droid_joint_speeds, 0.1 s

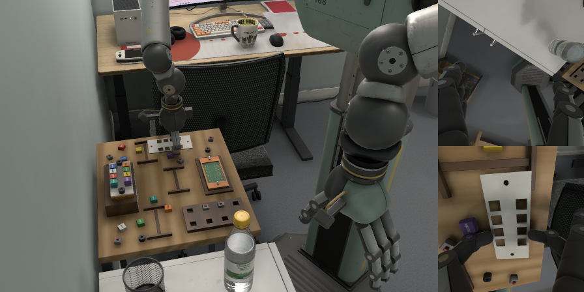R joints 74 62 -122 110 -56 -25 -107, 332 -376 828, -7 -13 -99, -45 -88 14, 47, tips 0 -34 131, 23 93 137, 0 31 131, -23 93 137. L joints -51 133 38 114 -61 16 -121, 484 308 1095, 0 0 -100, 0 -100 0, 126, tips 0 76 145, 23 -74 147, 0 -74 147, -23 -74 147. Torso joints 870. Camera 935 525 1629, -53 -60 -60, -76 65 1

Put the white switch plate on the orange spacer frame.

[0.08, 0.06, 0.04, 0.12, -0.13, 0.01, 0.06, 0.74, 0.000, 0.000, 0.000, 0.000, 0.000, 0.000, 0.000, 0.000, 0.000, 0.000, 0.014, -0.011, 0.00, 0.00, 0.00, 0.00, 0.00, 0.00, 0.00, 0.00, 0.000, 0.000, 0.000, 0.000, 0.000, 0.000, 0.000, 0.000, 0.000, 0.000, 0.000, 0.000, 0.000]
